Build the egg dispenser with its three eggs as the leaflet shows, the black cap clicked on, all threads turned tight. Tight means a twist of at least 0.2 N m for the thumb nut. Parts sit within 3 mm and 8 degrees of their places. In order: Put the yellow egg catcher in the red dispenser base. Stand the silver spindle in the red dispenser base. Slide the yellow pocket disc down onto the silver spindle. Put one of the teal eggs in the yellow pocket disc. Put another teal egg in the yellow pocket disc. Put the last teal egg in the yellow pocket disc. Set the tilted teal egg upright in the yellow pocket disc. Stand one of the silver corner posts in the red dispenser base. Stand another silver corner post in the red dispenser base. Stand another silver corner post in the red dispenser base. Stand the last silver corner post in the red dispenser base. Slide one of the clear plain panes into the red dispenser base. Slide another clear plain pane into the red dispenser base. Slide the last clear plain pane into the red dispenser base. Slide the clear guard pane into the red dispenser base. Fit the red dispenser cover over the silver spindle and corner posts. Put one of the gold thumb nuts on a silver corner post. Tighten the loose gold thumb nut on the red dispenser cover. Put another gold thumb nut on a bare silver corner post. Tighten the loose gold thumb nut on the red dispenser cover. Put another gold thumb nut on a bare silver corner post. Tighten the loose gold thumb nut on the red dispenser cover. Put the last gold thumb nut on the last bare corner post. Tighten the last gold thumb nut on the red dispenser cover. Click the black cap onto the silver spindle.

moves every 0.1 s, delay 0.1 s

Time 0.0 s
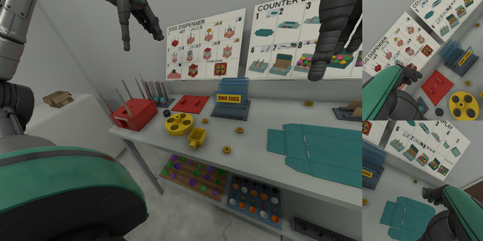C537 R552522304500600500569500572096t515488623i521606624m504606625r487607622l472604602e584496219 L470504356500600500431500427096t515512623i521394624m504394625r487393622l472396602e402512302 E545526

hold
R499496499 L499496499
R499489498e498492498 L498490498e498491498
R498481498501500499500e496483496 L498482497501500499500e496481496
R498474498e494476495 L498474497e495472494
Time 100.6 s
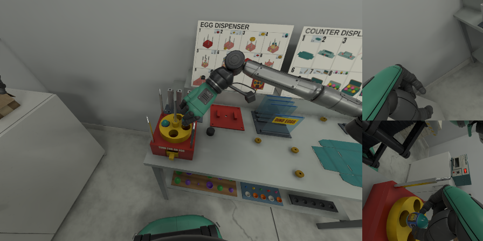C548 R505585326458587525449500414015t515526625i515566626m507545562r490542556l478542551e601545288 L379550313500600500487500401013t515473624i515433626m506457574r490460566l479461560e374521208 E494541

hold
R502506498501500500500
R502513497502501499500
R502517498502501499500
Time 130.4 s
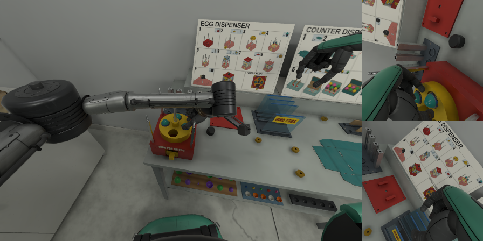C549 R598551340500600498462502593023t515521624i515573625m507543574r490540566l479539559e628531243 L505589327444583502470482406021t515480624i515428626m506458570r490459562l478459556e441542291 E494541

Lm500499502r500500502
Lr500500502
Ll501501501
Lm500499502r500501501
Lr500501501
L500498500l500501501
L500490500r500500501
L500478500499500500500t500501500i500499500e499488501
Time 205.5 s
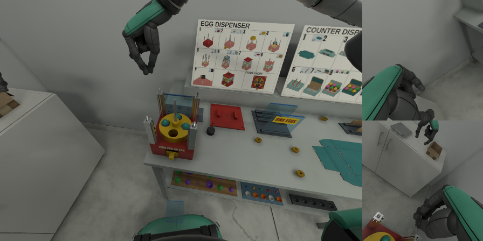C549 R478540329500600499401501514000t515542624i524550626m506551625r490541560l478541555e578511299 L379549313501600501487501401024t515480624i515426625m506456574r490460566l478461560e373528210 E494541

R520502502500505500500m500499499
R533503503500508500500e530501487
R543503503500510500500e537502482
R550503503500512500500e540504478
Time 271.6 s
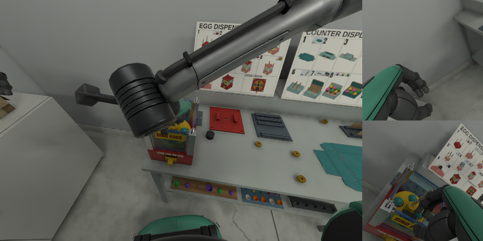C548 R490568305499600506519494598019t515530624i524564625m507564625r490540566l479539560e565492293 L381550314501600500486500401019t515470624i523436625m506436626r490460566l478461560e373526210 E494541

R500466500e507488490
R500474500e505490491
R500482500
R500491500
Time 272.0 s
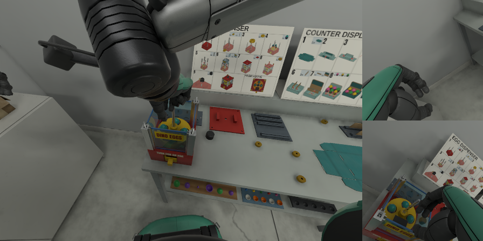C548 R490554306499600506520494598019t515530624i524564625m507564625r490540566l479539560e568488290 L381550314501600500486500401019t515470624i523436625m506436626r490460566l478461560e373526210 E494541

hold
hold
hold
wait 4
B497501500
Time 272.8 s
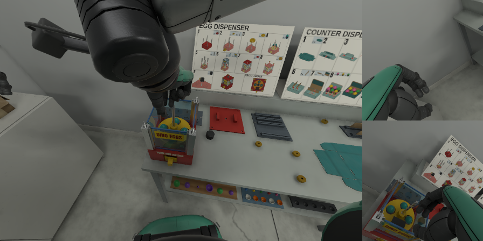C548 R490552306500600506520494598019t515530624i524564625m507564625r490540566l479539560e569487289 L381550314501600500486500401019t515470624i523436625m506436626r490460566l478461560e373526210 E494541

B490504502
B485506503
B487505502
hold
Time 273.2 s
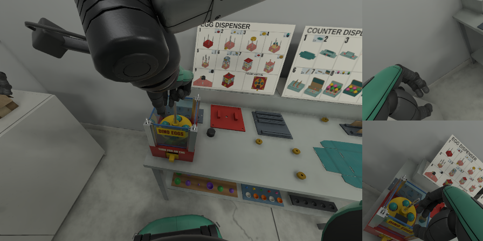C548 R490552306500600506520494598019t515530624i524564625m507564625r490540566l479539560e569487289 L381550314501600500486500401019t515470624i523436625m506436626r490460566l478461560e373526211 E494541

R502501503
R503503507499501500500
hold
hold
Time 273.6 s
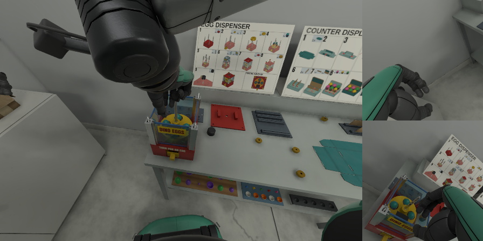C549 R490552305500600506520494598019t515530624i524564625m507564625r490540566l479539560e568487288 L381550314501600500486500401019t515470624i523436625m506436626r490460566l478461560e373526209 E494541

hold
hold
hold
hold
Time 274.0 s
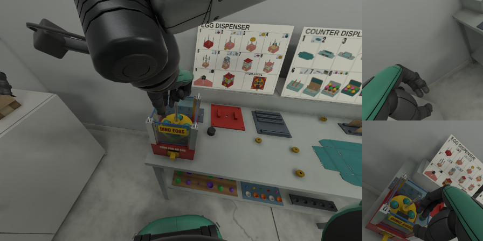C548 R490552306500600506520494598019t515530624i524564625m507564625r490540566l479539560e569487289 L381550314501600501486501401019t515470624i523436625m506436626r490460566l478461560e373526210 E494541

R507502508500496500500t500494500i500505500m499506500
R514504515500491500500t500489500i500511500m499512500
R523507524499486500500t500484500i500516500m500516500
R530510532499483500500t500482500i500517500m500517500
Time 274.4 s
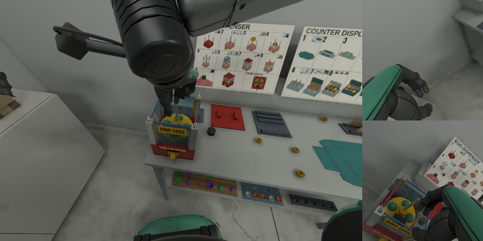C548 R494553310500600506512494599035t515522624i524572625m506572625r490540566l479539560e574489289 L381550314501600500486501401019t515470624i523436625m506436626r490460566l478461560e373526210 E494541

R535512538499480499500t500482500i500517500m500517500e554527488
R536512540500478499500t500482500i500517500m500517500e553529483
R536512540500477500500t500485500i500514501m500518500e548531480
R536512540500477500500t500485498i500514499m500515500
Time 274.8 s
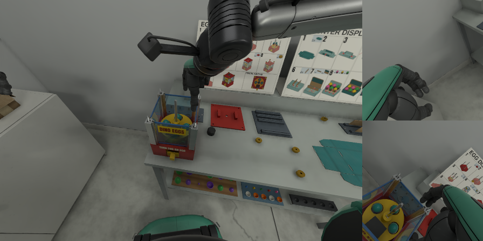C549 R506558324500600504486496599074t515503625i524592625m506591625r490540566l479539560e595500285 L381550314501600500486500401019t515470624i523436625m506436626r490460566l478461560e373526210 E494541

R537513540499477500500
R538513539499476500500
R540514538500475500500t500498500
R542515535500473500500
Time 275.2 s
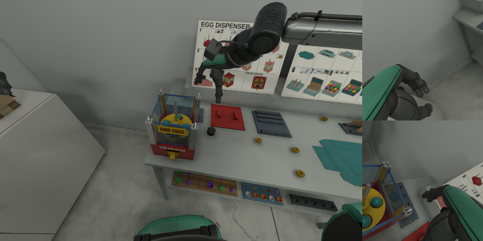C548 R524564343499600502449498586096t515488623i524605624m506606625r490540566l479539560e610512278 L381550314501600500486501401019t515470624i523436625m506436626r490460566l478461560e373526210 E494541

R543516533499471499500
R544516531499469499500e501514503
R545517529500468499500e494512511
R544519526500468500500e489511516
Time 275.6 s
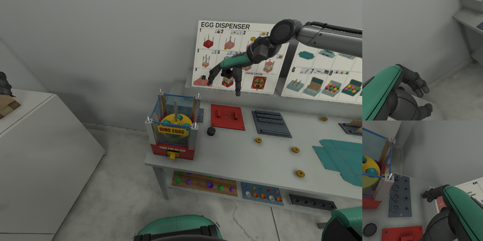C548 R542572357500600499418501557096t515488623i524605624m506606625r490540566l479539560e613520277 L381550314501600500486501401019t515470624i523436625m506436626r490460566l478461560e373526210 E494541

R538524522500471500500
R531528518500476500500
R522533512500483499500
R514533508501490499500
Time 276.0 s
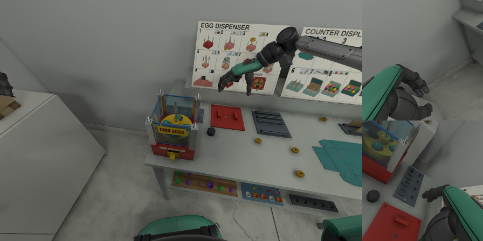C548 R557583366500600498402501522096t515488623i524605624m506606625r490540566l479539560e607526284 L381551314501600500486500401019t515470624i523436625m506436626r490460566l478461560e373526210 E494541

R507534504501495499500
R503535502
R501536500500499500500
R501535500e495511504
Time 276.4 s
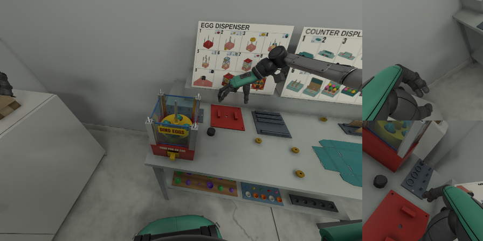C548 R560598367501600498401501515096t515488623i524605624m506606625r490540566l479539560e603533288 L381550314501600500486500401019t515470624i523436625m506436626r490460566l478461560e373526210 E494541

R500529500
R500521500
R500511500
hold
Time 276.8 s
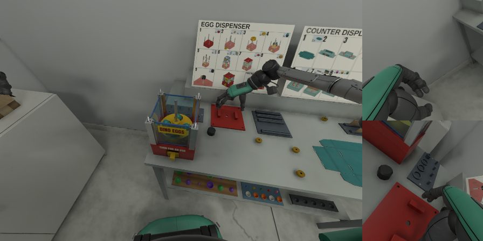C548 R560609367501600498401501515096t515488623i524605624m506606625r490540566l479539560e601537289 L381550314501600500486501401019t515470624i523436625m506436626r490460566l478461560e373526210 E494541

hold
hold
hold
R500508499
R500516498500500499500
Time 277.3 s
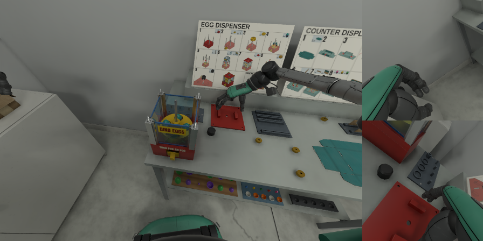C548 R560610367501600499401501515096t515488623i524605624m506606625r490540566l479539560e601538289 L381550314501600500486500401019t515470624i523436625m506436626r490460566l478461560e373526210 E494541

R500520498
R500517498
R500510499
hold
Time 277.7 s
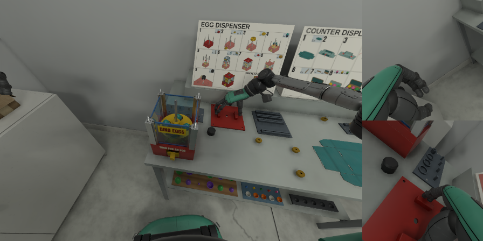C548 R560617366502600498401502515096t515488623i524606624m506606625r490540566l479539560e600541290 L381550314501600500486500401019t515470624i523436625m506436626r490460566l478461560e373526210 E494541

hold
Rt500502501i500497501m500497500
Rt500504501m500495500
Rt500504501
Rt500505501m501500500
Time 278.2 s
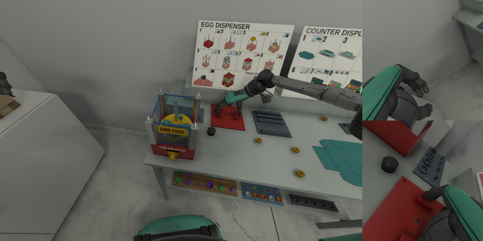C548 R560617366502600498401502515096t515489623i524605625m506604625r490540566l479539560e600541290 L381550314501600500486500401019t515470624i523436625m506436626r490460566l478461560e373526210 E494541

Rt500515504i499491503m500494501r500500499l500500499
Rt501529505i499484504m500486501r500500497l501500497
Rt501540503i499478504m499479500
Rr500500497l501501497
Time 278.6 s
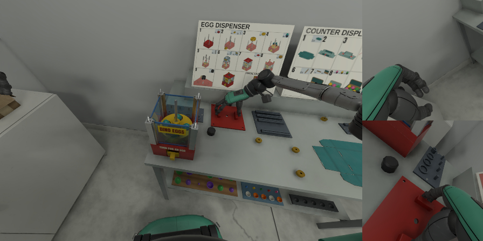C548 R560617366502600498401502515096t515492624i524604625m506603626r490540565l479539559e600541290 L381550314501600500486500401019t515470624i523436625m506436626r490460566l478461560e373526210 E494541

Rr500500497l501500497
Rr500500497l500500498
Rr500500497l500500498
R500499499
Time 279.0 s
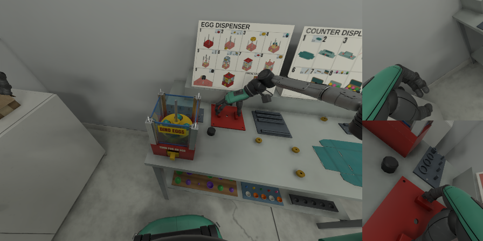C548 R560617366502600498401502515095t515492624i524603625m506602626r490540561l479539555e600541290 L381550314501600500486500401019t515470624i523436625m506436626r490460566l478461560e373526210 E494541

R500491499r500501497l500501498
R500479500
R499463501e506482497
R499451500r499501498l500501499e507477496
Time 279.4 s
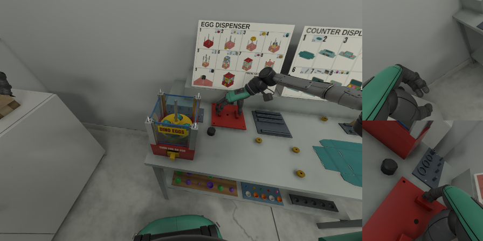C549 R560614366502600498401502515095t515492624i524602625m506602626r491541558l479540553e601539289 L381550314501600500486500401019t515470624i523436625m506436626r490460566l478461560e373526210 E494541

R500444499e508477494
R500443499e506479495
R500442500t502539502r500502499l500501499e503480497
R498442500e500479499
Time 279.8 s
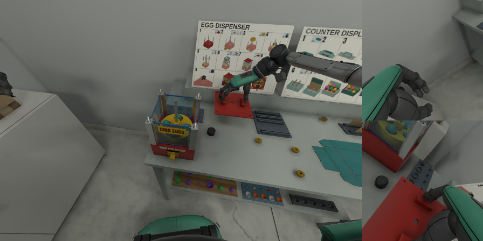C548 R560592366502600499401502515095t515492624i524602625m506602626r490541556l478541552e604530287 L381550314501600500486500401019t515470624i523436625m506436626r490460566l478461560e373526210 E494541

R494443497
R488446492
R476454486
R465464480
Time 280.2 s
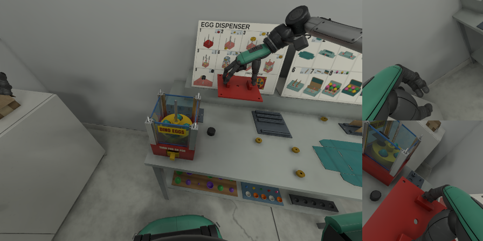C548 R558568365502600499401502515095t515492624i524603625m506602626r490543556l478542551e605522286 L381550314501600500486500401019t515470624i523436625m506436626r490460566l478461560e373526210 E494541

R457477475e503488495
R453486472e501491496
R451491470e500493498
R451494471e496493502
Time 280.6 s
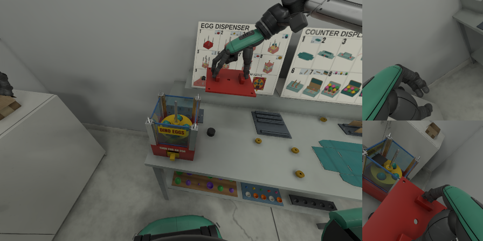C548 R541558355502600499401502515095t515492624i524603625m506602626r490543556l478542551e606518284 L381551314501600500486500401019t515470624i523436625m506436626r490460566l478461560e373526210 E494541

R451492472500499501500e494490503
R452493471e491489505
R452492471
R452493471
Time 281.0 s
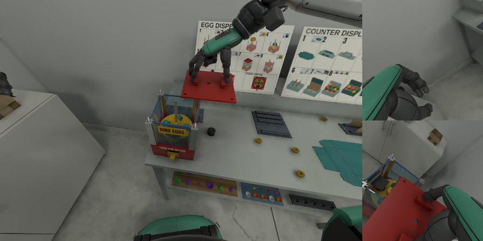C548 R520554343502600499401502514095t515492624i524603625m506602626r490543556l478542551e603513285 L381550314501600500486500401019t515470624i523436625m506436626r490460566l478461560e373526210 E494541

R454492473
R459495475e483486508
R469500481
R479506488
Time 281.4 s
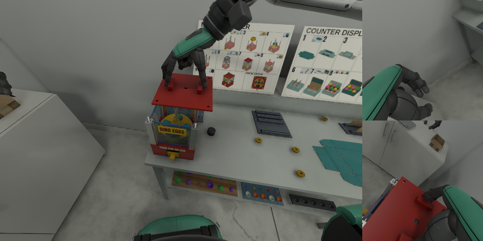C548 R503552332501600499401502514095t515492624i524603625m506602626r490543556l478542551e597509288 L381550314501600500486500401019t515470624i523436625m506436626r490460566l478461560e373526210 E494541

R490512494
R498514498
R501509500
hold
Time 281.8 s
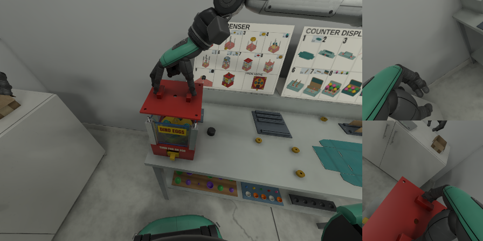C548 R495556327501600499401501514095t515492624i524603625m506602626r490543556l478542551e594509290 L381550314501600500486500401019t515470624i523436625m506436626r490460566l478461560e373526210 E494541

hold
hold
hold
R501503501499500500500
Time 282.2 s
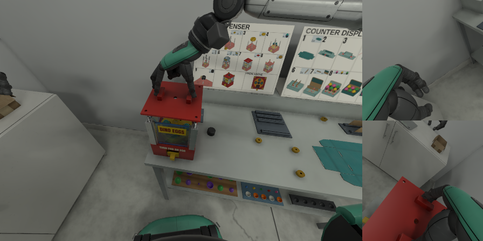C548 R495557328501600499401501514095t515492624i524603625m506602626r490543556l478542551e594509290 L381550314501600500486500401019t515470624i523436625m506436626r490460566l478461560e373526210 E494541

R501507501498500499500
R500508501
R500507500t501538502
R500504499
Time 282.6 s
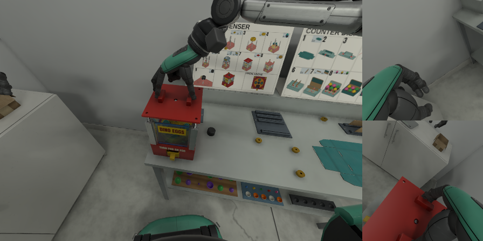C548 R495560328502600497401502514095t515492624i524603625m506602626r490543556l478542551e594510291 L381550314501600500486500401019t515470624i523436625m506436626r490460566l478461560e373526210 E494541

R500501499
hold
hold
R500501500500500501500
R500504500
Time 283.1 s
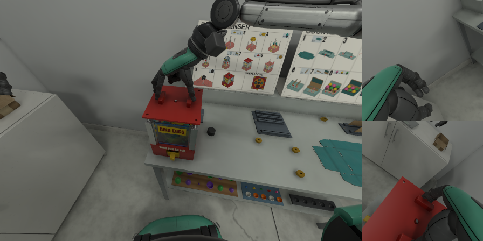C548 R495561328502600497401502514095t515492624i524602625m506602626r490543556l478542551e594510291 L381550314501600500486500401019t515470624i523436625m506436626r490460566l478461560e373526210 E494541

R500505500
R500504500
R500502500
hold
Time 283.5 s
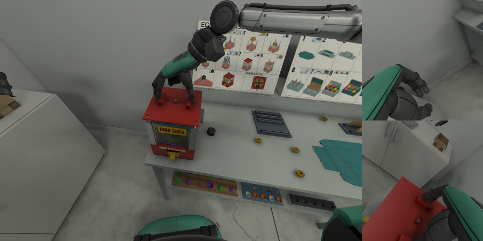C548 R495563328501600497401501514095t515492624i524602625m506602626r490543556l478542551e594512291 L381550314501600500486500401019t515470624i523436625m506436626r490460566l478461560e373526210 E494541

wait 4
R500498499
hold
hold
hold
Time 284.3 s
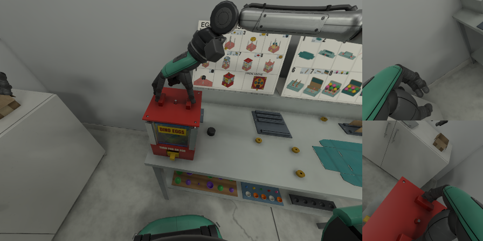C548 R495563328501600497401501514095t515492624i524602625m506602626r490543556l478542551e594512291 L381550314501600500486500401019t515470624i523436625m506436626r490460566l478461560e373526210 E494541

R500503500
R500507500
R500508500
R500507500t500528503i499486503m500485501
R500504500t500509502i500495501m500495500e500497499
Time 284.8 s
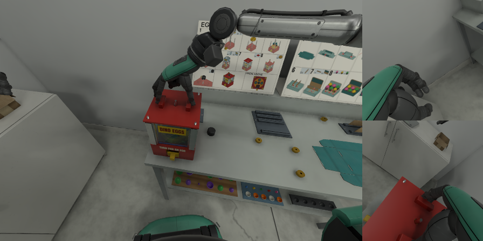C548 R495566328501600497401502514095t515492624i524602625m506602626r490543556l478542551e594513291 L381550314501600500486500401019t515470624i523436625m506436626r490460566l478461560e373526210 E494541

Rt500499500i500501500m500501500e500497499
Ri500501500m500502500
Rt500499500i500502500m500502500
Rt500499500m500502500
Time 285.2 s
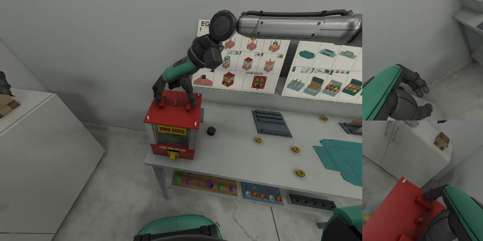C549 R495566328501600497401501514096t515490624i524605625m506604626r490543556l478542551e594512291 L381550313501600500486501401019t515470624i523436625m506436626r490460566l478461560e373526210 E494541

R500500499
Ri500502499
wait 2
R501490500
R503480500500501500500i500503499
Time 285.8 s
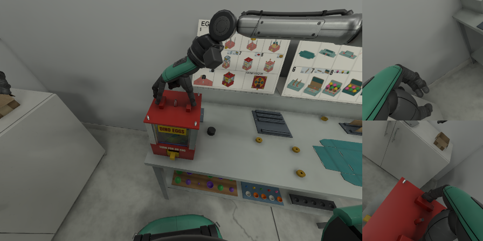C549 R495566327501600497401501514096t514489623i524604625m506605626r490543556l478542551e594512291 L381550313501600500486500401019t515470624i523436625m506436626r490460566l478461560e373526210 E494541

R512473501501504500500r500499501l500499501
R525473503501507500500t500499500i500503499m500501500r500499502l500500503
R540481504500511500500r500498506l500499504e527496476
R551492505500515500500r500499504l501497504
